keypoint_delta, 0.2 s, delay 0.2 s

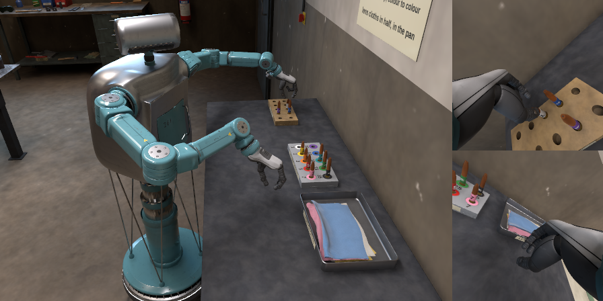R 133 724 959, 7 100 -3, 92 -7 -39, 20, tips 15 29 124, 21 64 125, 4 64 125. L 306 738 1724, 8 100 0, -100 8 -3, 16, tips 15 -25 124, 15 -68 125, 6 -43 74. Base. Camera 846, -1 52 85, 100 3 0

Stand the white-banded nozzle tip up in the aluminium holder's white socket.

R500500500496500502504499498t500500500m500500500 L499531511506499501497500501t500501500i499500500m500500500 B500500500
